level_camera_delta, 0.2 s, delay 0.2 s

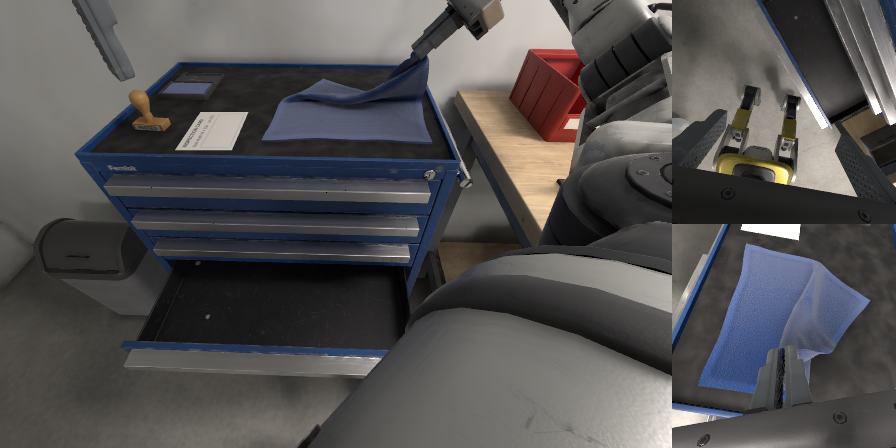R 157 170 594, -70 71 -1, -27 -26 93, 5. L -185 62 159, 0 100 0, 73 0 68, 110. Camera 1259, 0 74 67, 100 0 0

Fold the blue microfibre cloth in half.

R504509478504481500502
